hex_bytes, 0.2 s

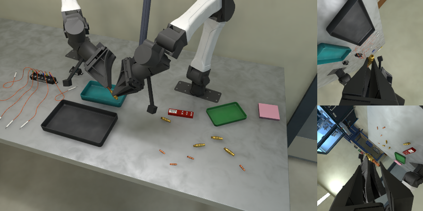R -173 561 619, 74 39 -56, 8 77 64, 42. L -139 575 593, -85 52 7, -50 -77 -40, 11. Camera 763, 0 73 69, 100 0 0

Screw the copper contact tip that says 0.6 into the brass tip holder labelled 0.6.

8318217F69348D643671C800800800800800800EB1
